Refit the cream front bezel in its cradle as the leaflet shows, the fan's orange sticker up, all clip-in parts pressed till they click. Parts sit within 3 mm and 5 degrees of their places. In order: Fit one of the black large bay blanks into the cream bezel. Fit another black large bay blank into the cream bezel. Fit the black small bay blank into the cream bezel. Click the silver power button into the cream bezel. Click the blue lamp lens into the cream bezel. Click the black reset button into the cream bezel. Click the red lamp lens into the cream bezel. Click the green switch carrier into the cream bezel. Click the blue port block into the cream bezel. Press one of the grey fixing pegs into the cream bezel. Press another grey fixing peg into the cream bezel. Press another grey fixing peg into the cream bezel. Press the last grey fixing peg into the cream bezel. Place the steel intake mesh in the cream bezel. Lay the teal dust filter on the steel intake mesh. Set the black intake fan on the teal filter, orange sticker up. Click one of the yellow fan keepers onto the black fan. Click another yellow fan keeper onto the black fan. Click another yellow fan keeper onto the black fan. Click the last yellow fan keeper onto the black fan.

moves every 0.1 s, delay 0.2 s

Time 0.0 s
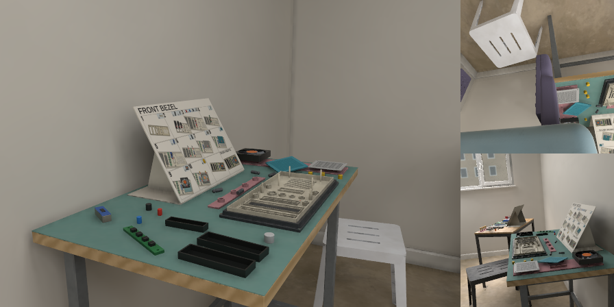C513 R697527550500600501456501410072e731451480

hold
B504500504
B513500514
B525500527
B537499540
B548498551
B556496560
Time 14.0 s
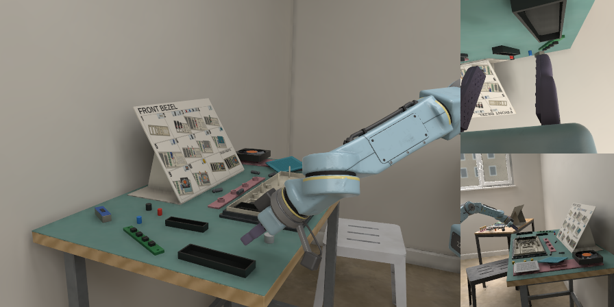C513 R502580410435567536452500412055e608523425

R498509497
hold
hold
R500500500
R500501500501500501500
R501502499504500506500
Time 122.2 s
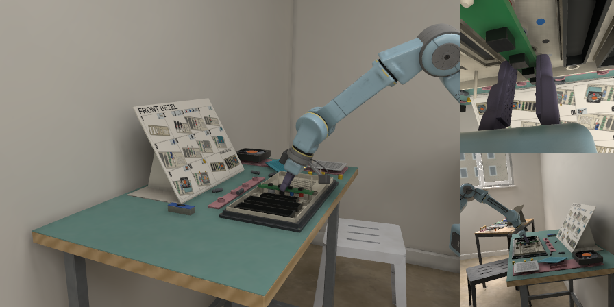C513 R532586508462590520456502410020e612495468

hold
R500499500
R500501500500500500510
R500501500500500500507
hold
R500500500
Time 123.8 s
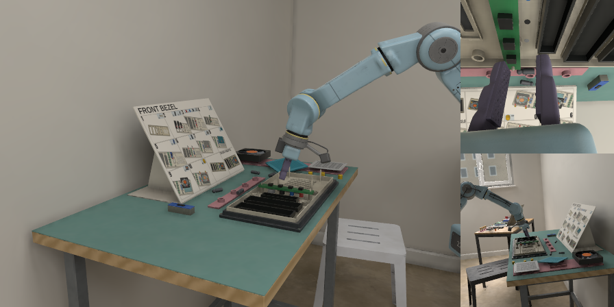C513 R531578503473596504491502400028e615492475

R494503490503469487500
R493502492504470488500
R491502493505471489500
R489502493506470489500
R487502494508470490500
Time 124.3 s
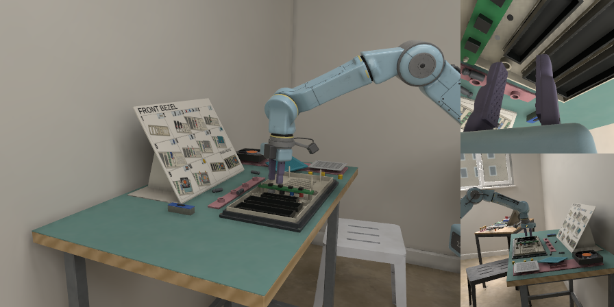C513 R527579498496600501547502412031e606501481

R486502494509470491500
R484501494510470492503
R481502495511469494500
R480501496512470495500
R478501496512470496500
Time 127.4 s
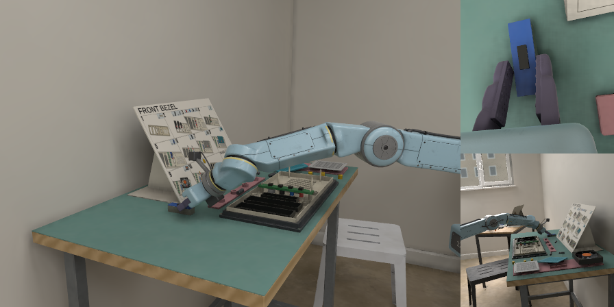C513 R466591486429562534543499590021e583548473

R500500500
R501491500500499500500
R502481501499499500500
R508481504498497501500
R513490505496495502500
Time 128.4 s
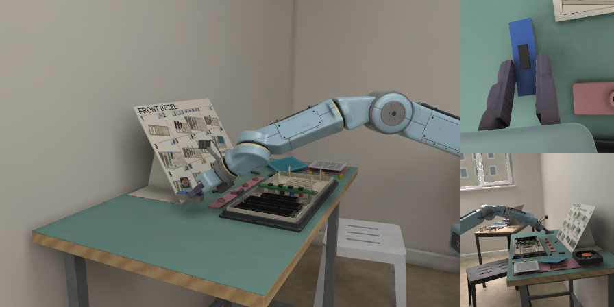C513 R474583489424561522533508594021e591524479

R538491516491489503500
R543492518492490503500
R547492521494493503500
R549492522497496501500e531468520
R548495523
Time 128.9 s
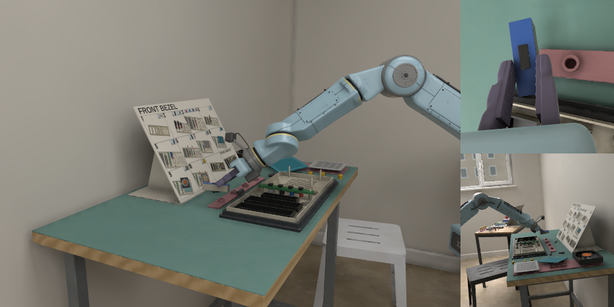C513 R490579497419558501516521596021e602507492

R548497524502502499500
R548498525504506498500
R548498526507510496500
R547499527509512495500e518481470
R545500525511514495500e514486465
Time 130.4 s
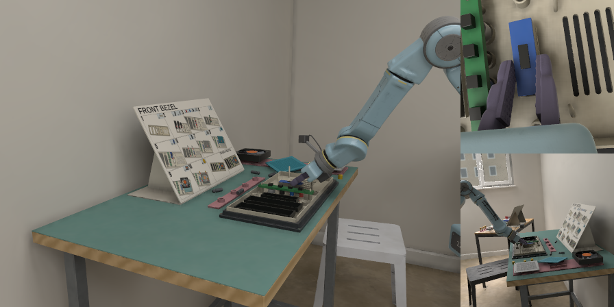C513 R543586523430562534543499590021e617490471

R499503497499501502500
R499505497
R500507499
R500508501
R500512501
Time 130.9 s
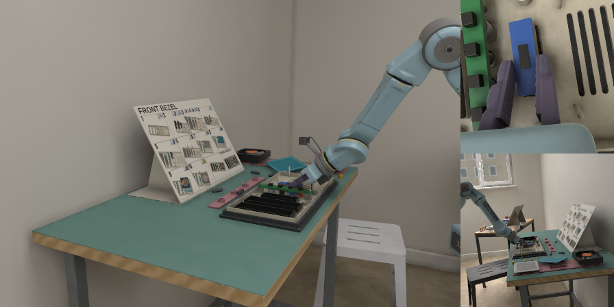C513 R542587522429561534544501590021e616491471

R500512500
hold
hold
R500509500
R500506500
R500503500
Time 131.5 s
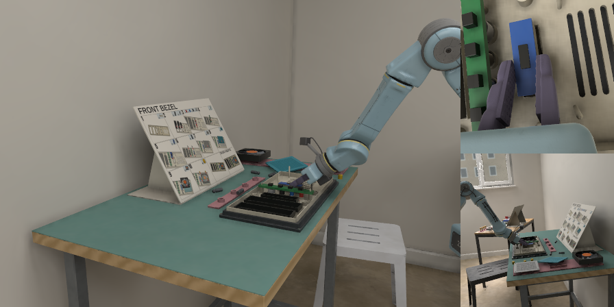C513 R542587522427560534544503590021e615491471

R500500500
hold
hold
hold
R500498500501500500500
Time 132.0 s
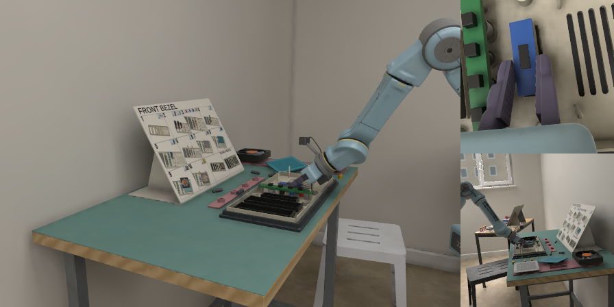C513 R542587522429561534544501590021e616491470

R500497500502500500500
R500499500
R500504500501500501500
R500509501
R500510500
R499508500
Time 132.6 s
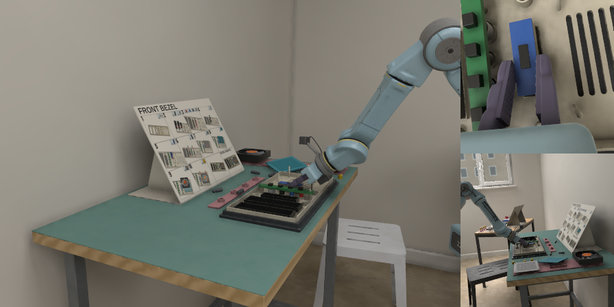C513 R542587522428560536544499590021e616492469

hold
hold
R499502500
R499498500
R499497500
hold
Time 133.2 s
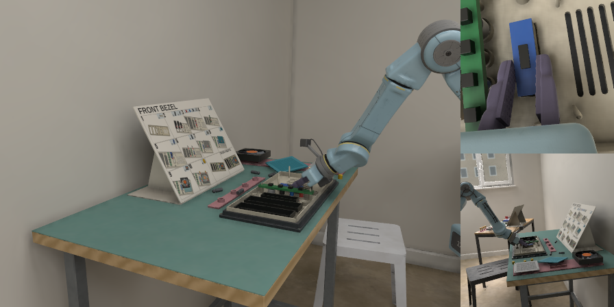C513 R543588522428560536544499590021e615493469

hold
hold
R500496500
R500495500
hold
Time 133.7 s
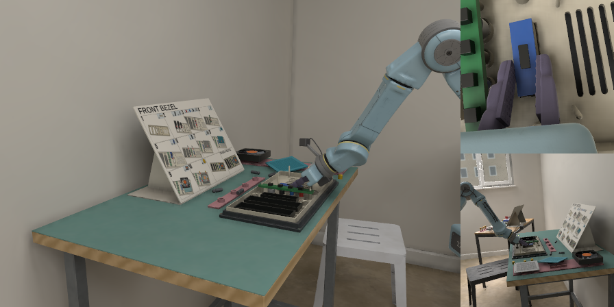C513 R542587522429560536544499590021e615492468

hold
hold
R500502500
R500505500500501501510
R500504500500500500507
hold
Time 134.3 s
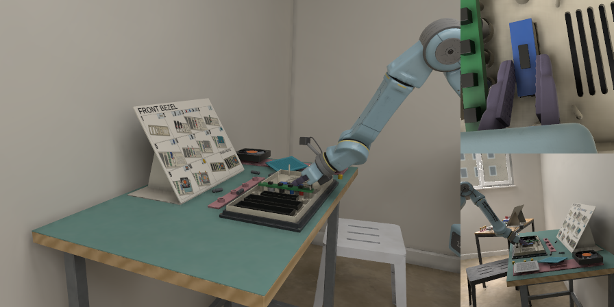C513 R542587522429560536544499590021e615492468

hold
R500499499
R500491500
R499481501499501500500
R496478502497507495500
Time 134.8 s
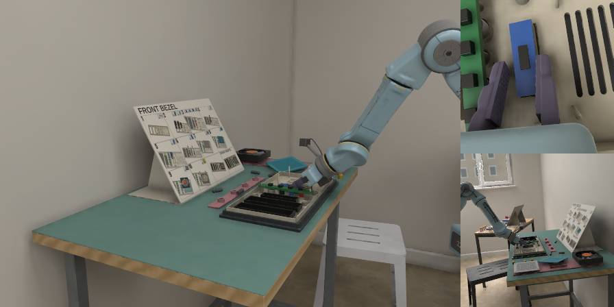C513 R542587522429560536544499590028e616492468

R492482502494513490500
R488489501492517488500
R487495501491518487500
R487498500489519487500
R487499501487520487500e483515505
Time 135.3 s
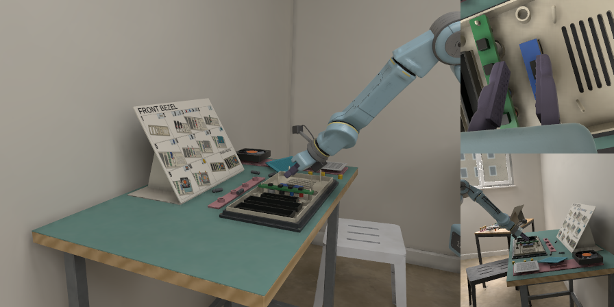C513 R538578523446573542561500579028e618490467

R486499500486521487497e479519508
R485500497485521488497e478519517
R485499498483522490500e478521526
R484500499481523491500e476526528
R483500498480524492500e474532529
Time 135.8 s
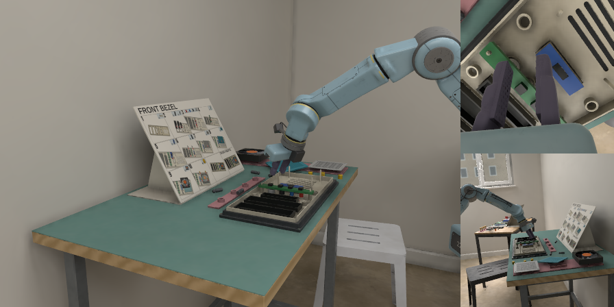C513 R531577523480592535586500550025e607499475

R481501496479525494500
R480502496478525495500
R479502496478524497500
R479502497478524500500
R478502496478525503500
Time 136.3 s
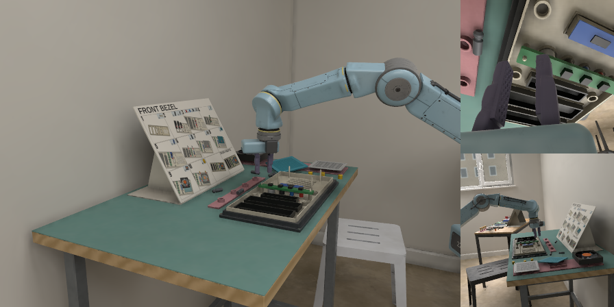C513 R522578521499600505599500511025e597515488

R478503497478524504500
R477503496479524506500
R477504498481523507500
R484509498487516505500
R492516499493508503500
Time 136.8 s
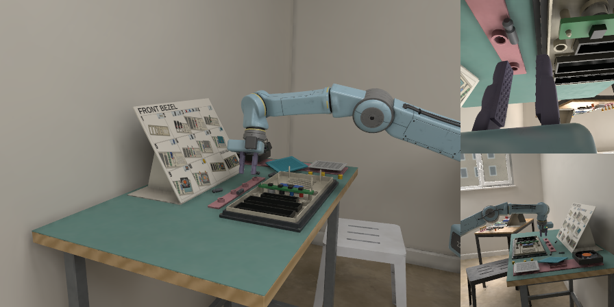C513 R510579520487594468594501466025e591532504

R496513499497503502500
R499505500
hold
hold
R500507501500497500500
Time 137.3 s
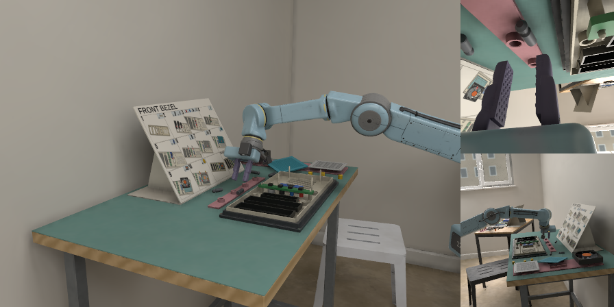C513 R505584519476588458588501452025e591534507

R501514502499495501500
R501517503499495501500
R500513502499496501492
R499511501
R499509501500499500475
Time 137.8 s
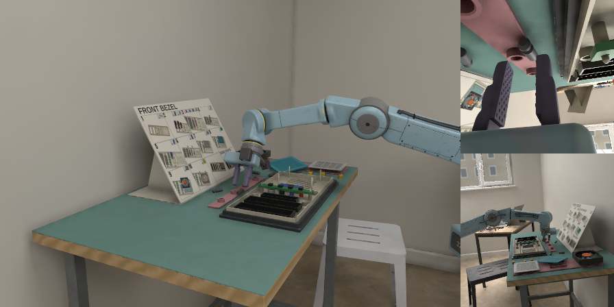C513 R505589520478587456590501457025e591537509

R499504500
hold
hold
hold
hold
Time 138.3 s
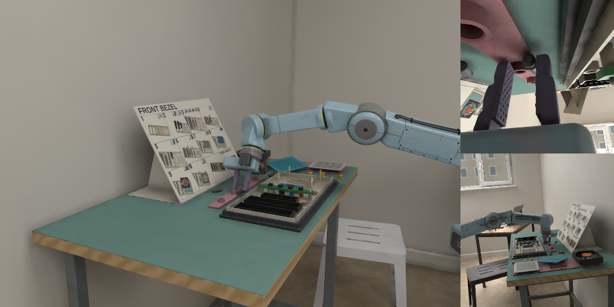C513 R505592521478587455591502459022e590541510

hold
hold
R500499499
R500491499
R500481499500501499500
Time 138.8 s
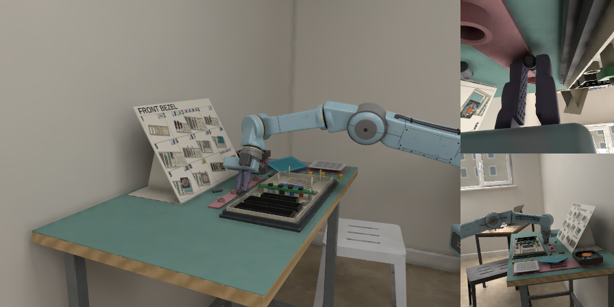C513 R505592521478587455591502459010e590541510

R501477501499507497500
R502479501498513495500
R503485501496519493500
R503492502494523491500
R502495502493524491500
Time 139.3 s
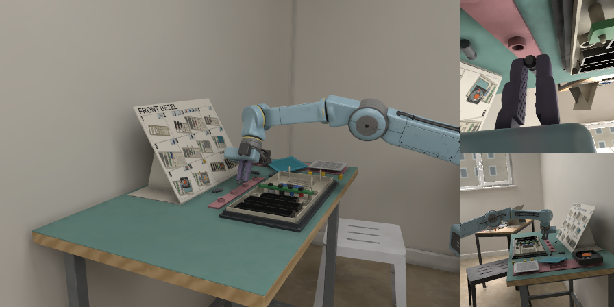C513 R505584521478587456586497450010e591537509

R502495501492524492500e505484491
R503495501491525493500e505481490
R503496502491525494500e506480491
R502495502490525496500e507480492
R502494502489526497500
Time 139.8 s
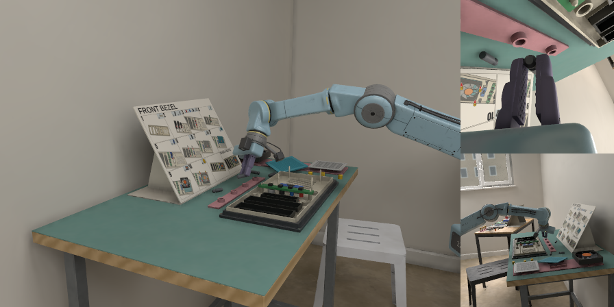C513 R507580521469584455549474417010e594525505

R502495503489526497500
R502495502489526498500
R502495502490527499500
R503495504490528499500
R503495504490528499500
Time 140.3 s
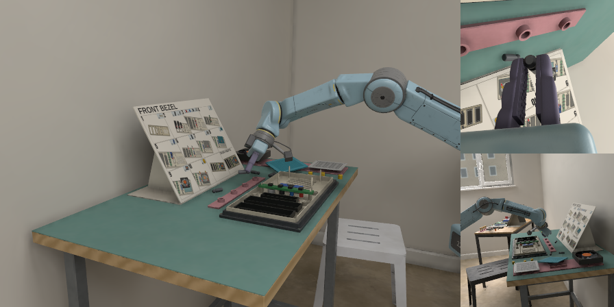C513 R508577523451576458504454411010e599514500

R503496504491529500500
R503495504491529500500e507485478
R503496505490529500500e506488477
R503496505490530501500
R504496505490531501500
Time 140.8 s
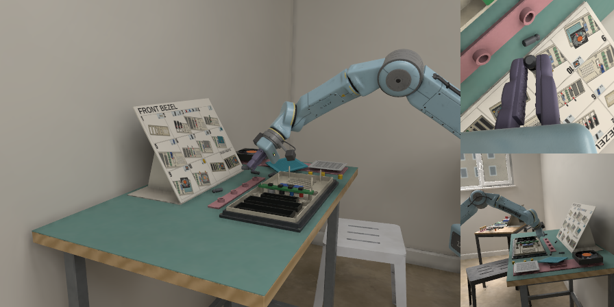C513 R510575525434571475463440429010e603506492

R505496505490531501500
R506497506489531500500
R507497506488532499500
R507498505487531499500e499501474
R507499505485529499500e496507473
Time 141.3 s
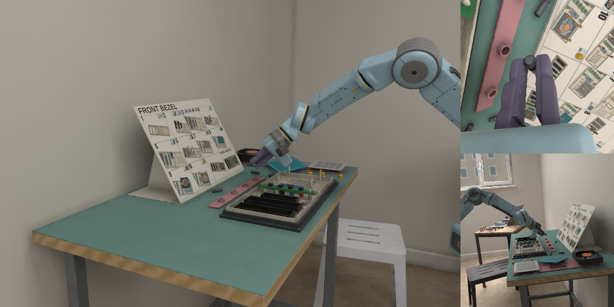C513 R512572528426567503435429474010e606501480

R507500504484527499500
R507501504481526499500
R507501503478525499500
R508502503476522500500
R508502502474519501500
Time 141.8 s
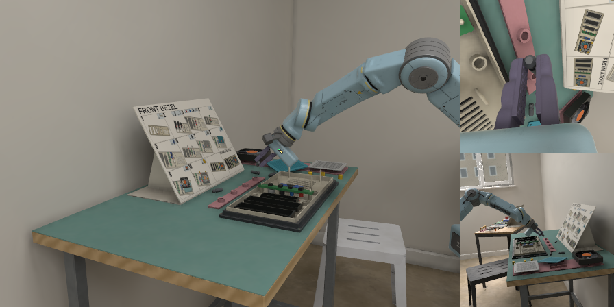C513 R516572530434572520435431532010e605503468

R507502502473513502500
R506502500471507503500
R506502499470502504500e501496534
R506501498470497506500e501499539
R505500498471494508500
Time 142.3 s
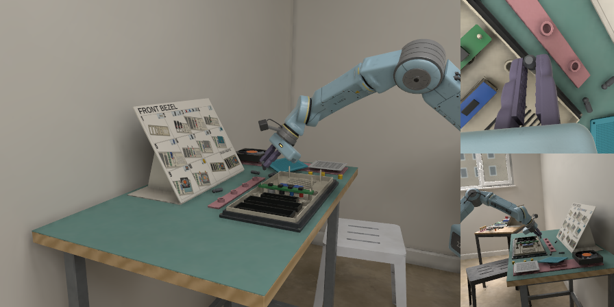C513 R520573531436577502452458577010e604503474

R505499499473492510500
R504504499477492510500
R504512499483494508500
R502518499491496506500
R501520500497498503500
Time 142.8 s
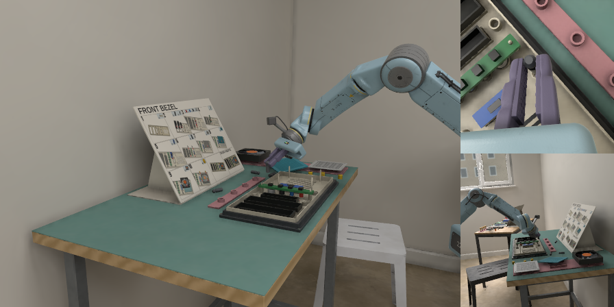C513 R523575530429556458447496585010e604506498

R500514500
R500506500
hold
hold
R500502500500500498500
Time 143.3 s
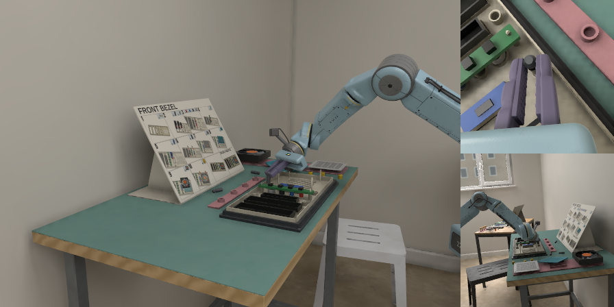C513 R524582530428551453445498583010e603509501

R500505500500500497500
R500508500
R500509500
R500510500
R500511500
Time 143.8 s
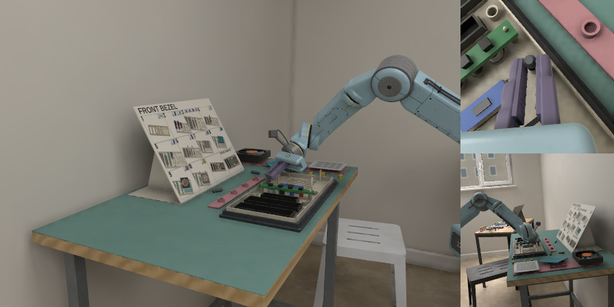C513 R524584530429553453445500583010e602510501

R500507500
hold
R500507500501500498500
hold
R500506500
